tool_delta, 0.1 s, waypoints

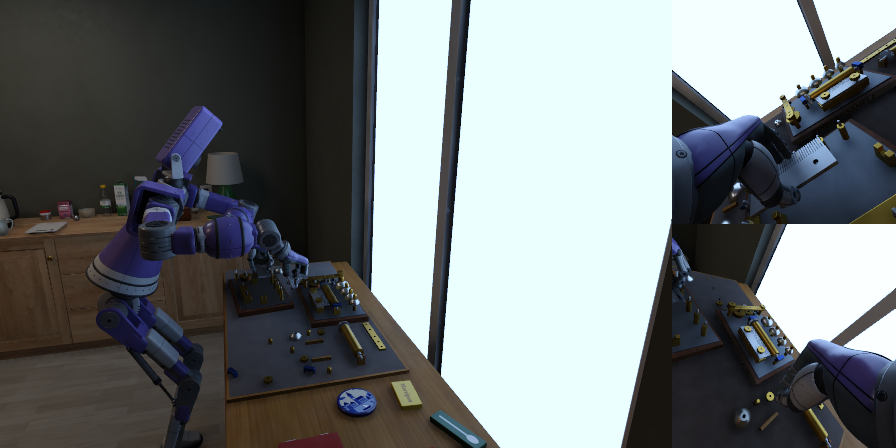R -132 543 1236, 0 100 0, 72 0 70, 0, tips 15 42 124, 17 54 126, 7 44 68, -10 41 60. L -295 620 1579, 9 100 2, -94 9 -33, 41, tips 15 -15 124, 24 -70 125, 6 -72 126, -10 -43 56. Base. Camera 748, 0 27 96, 100 0 0

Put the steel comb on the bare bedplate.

R500500499499501499500t501503499i500497499m500500501r500500501 L525540503497500506486t501485498i499506499m499509497r500501502 B500500500
